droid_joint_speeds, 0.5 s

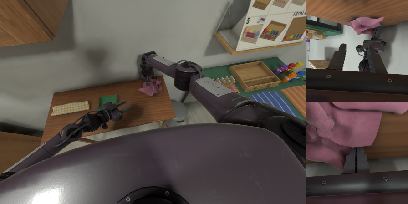R joints 67 -2 -90 23 -54 -16 110, 666 -70 775, 28 0 -96, 0 100 0, 2. L joints -10 62 -33 123 -13 -5 39, 406 94 897, 52 -71 -47, 81 59 0, 40. Torso joints 767. Base. Head -12 63. Camera 116 -11 1458, 44 -9 -89, -20 -98 0

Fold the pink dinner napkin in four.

[0.15, 0.51, -0.07, 1.02, -0.07, -0.20, 0.33, 0.97, -0.01, 0.01, 0.01, 0.01, 0.01, 0.00, 0.00, 0.64, -0.001, 0.000, 0.000, 0.000, 0.00, 0.00]
